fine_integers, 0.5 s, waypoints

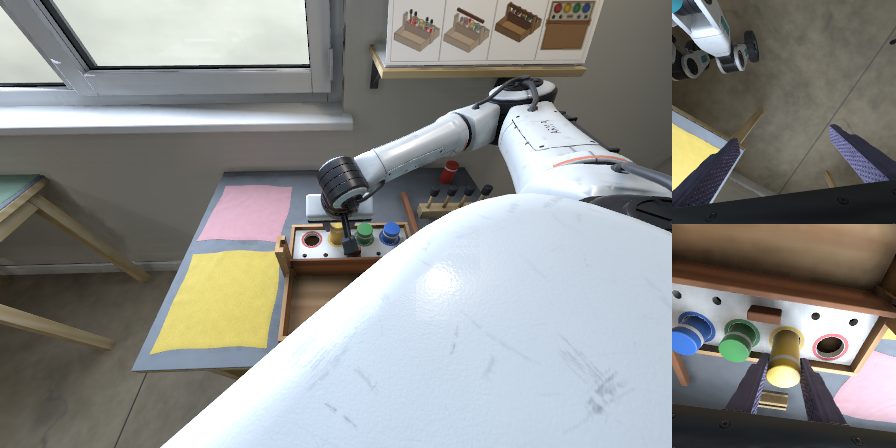R 399 -304 99, 32 -27 -91, 64 77 0, 42. L 341 371 262, 0 0 -100, 0 100 0, 128. Base. Head -42 50. Camera 127 -52 550, 48 -43 -77, -67 -74 0
39882,-30368,9858,9299,25621,-2110,4222,34073,37124,26194,-5,31413,0,12800,0,0,0,-7331,8742

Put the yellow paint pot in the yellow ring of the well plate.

39822,-30295,8617,9306,25586,-1989,3637,34038,37135,26172,-2,31414,-2,12800,13,6,3,-7326,8741
